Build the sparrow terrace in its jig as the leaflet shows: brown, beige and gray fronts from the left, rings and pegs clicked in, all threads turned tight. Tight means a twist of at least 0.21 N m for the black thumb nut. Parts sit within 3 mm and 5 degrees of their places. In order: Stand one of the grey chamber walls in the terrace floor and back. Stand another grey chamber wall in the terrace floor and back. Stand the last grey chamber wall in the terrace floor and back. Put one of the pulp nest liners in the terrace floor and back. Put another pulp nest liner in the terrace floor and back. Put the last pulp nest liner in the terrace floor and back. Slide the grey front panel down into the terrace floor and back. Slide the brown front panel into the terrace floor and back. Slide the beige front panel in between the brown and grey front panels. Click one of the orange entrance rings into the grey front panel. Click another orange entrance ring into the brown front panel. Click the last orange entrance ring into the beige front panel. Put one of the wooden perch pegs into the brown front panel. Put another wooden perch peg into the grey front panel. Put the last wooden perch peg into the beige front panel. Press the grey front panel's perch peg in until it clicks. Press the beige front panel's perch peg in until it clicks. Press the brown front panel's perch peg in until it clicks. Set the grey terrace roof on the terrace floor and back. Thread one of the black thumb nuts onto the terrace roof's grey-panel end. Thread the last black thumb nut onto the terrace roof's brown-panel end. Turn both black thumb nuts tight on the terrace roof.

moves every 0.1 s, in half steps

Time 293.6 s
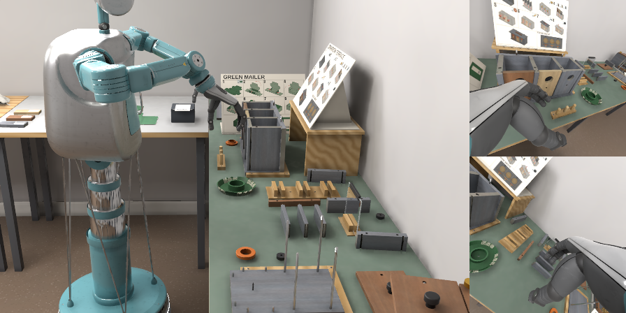C521 R495623632500600499600500504070t515504625i524589625m506589626e421578576 L469645780480567428402480508070t515496624i524411625m507411625e390587841

L490502521538566459500
L491502523535566459500
L494500523531564460500
L497498525530560462500
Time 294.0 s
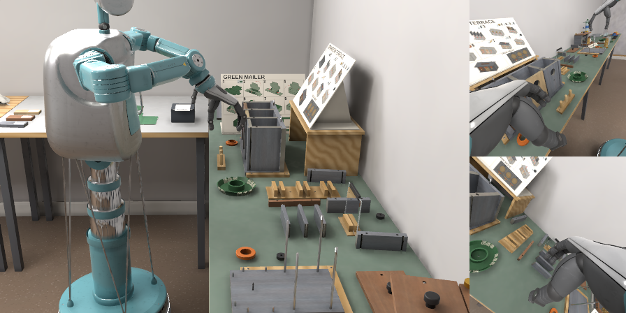C521 R495623632500600499600500504070t515504625i524589625m506589626e421578576 L467646785477588459413501550070t515496624i524411625m507411625e393587841

L500496525528558463500
L500496525526556466500
L501496524523552469500
L503494523520550472500
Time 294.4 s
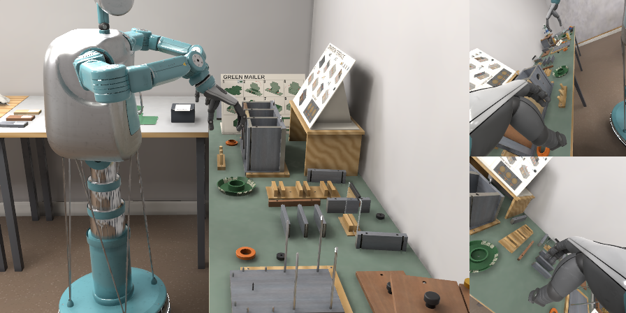C521 R494623632500600499600500504070t515504625i524589625m506589626e421578576 L468646791487597482438507578070t515496624i524411625m507411625e394588841

L503494520517546475500
L503494517516542476500
L503494517513538479500
L504494516510532482500
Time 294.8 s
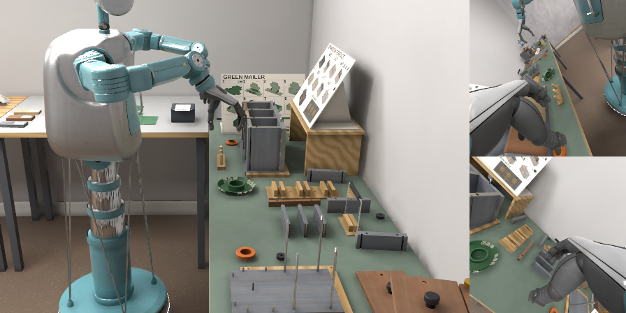C521 R494623632500600499600500504070t515504625i524589625m506589626e421578576 L469644796504600496470505595070t515496624i524411625m507411625e395588841

L504494513509528483500
L503496508507524487500
L501496507507518490500
L503496506504514493500
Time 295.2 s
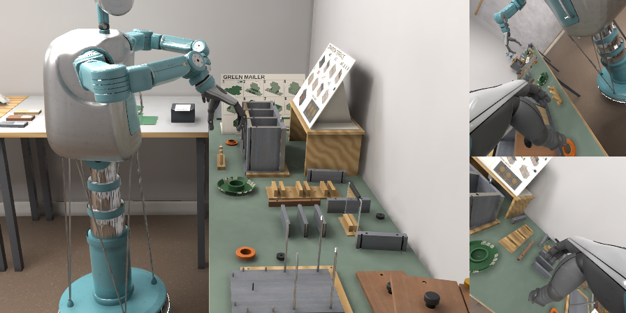C521 R494623632500600499600500504070t515504625i524589625m506589626e421578576 L470643799514599500488502599070t515496624i524411625m507411625e396588840

L501498504501508496500
L501500501501504499500
hold
hold
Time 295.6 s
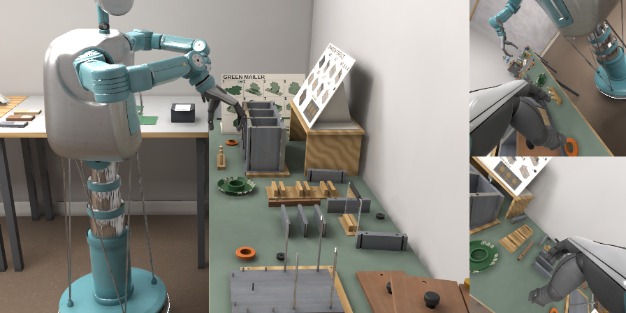C521 R495623632500600499600500504070t515504625i524589625m506589626e421578576 L470643799516599501492500600070t515496624i524411625m507411625e396588840

L503500500
L523500500
L547500501
L572500504
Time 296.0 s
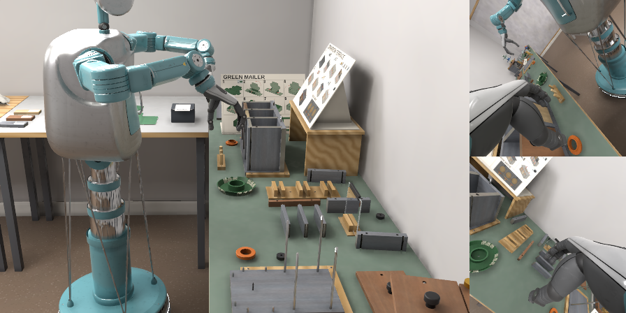C521 R494623632500600499600500504070t515504625i524589625m506589626e421578576 L477643799516599501492501600070t515496624i524411625m507411625e401590839

L589500504
L595506504500498503500
L591516503
L571542503
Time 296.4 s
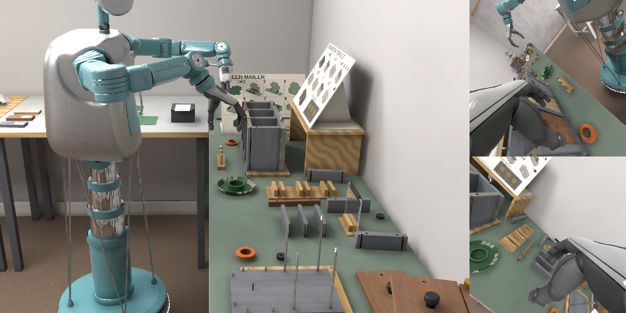C521 R495623632500600499600500504070t515504625i524589625m506589626e421578576 L494644800514599500492501600070t515496624i524411625m507411625e419596832

L548570503
L523590503e525530477
L507596501e513530484
L500594500
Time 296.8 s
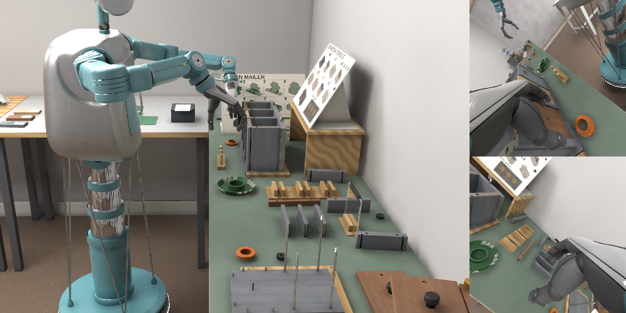C521 R494623632500600499600500504070t515504625i524589625m506589626e421578576 L500664800514599500492501600070t515496624i524411625m507411625e426602827

L499588499
L500570500
L499552501
L500528500
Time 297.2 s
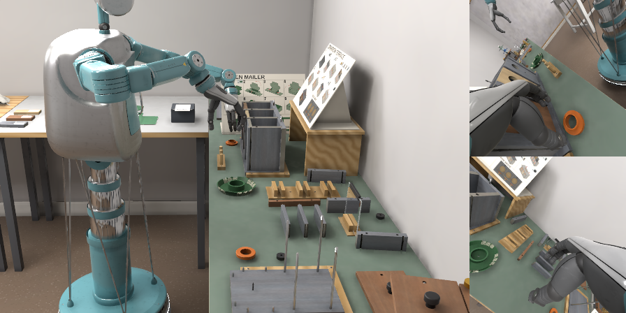C521 R495623632500600499600500504070t515504625i524589625m506589626e421578576 L500678801514599500492501600070t515496624i524411625m507411625e427609823

hold
hold
hold
L499524501
L499548501
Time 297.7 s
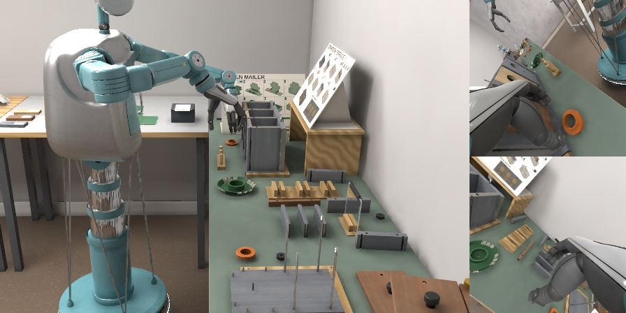C521 R494623632500600499600500504070t515504625i524589625m506589626e421578576 L500679801514599501492501600070t515496624i524411625m507411625e428610822

L499564501501502501500
L499564501
L499556501
L499542501
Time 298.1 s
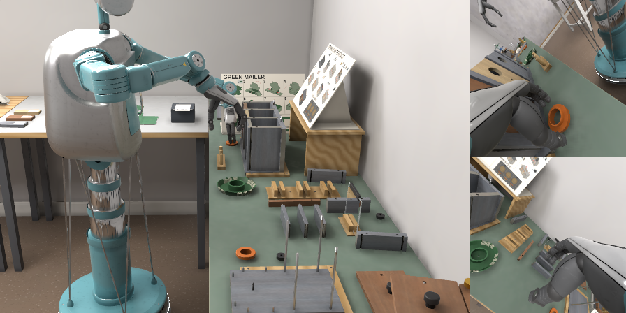C521 R495623632500600499600500504070t515504625i524589625m506589626e421578576 L500692801513599501492500600070t515496624i524411625m507411625e431617816

L500522500
hold
L500502500500500500500
hold
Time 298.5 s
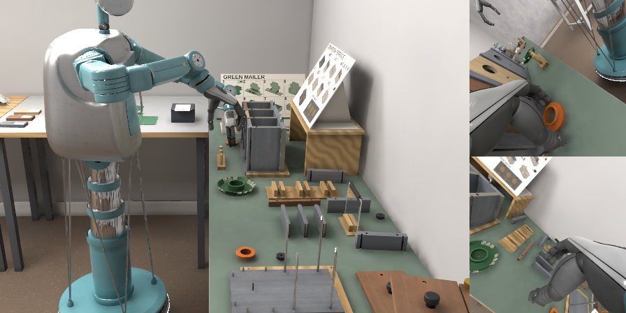C521 R494623632500600499600500504070t515504625i524589625m506589626e421578576 L500695801514599501493500600070t515496624i524411625m507411625e432618814

hold
Lt500494500i500506500m500505500
hold
Lt500494500i500507500m500505500
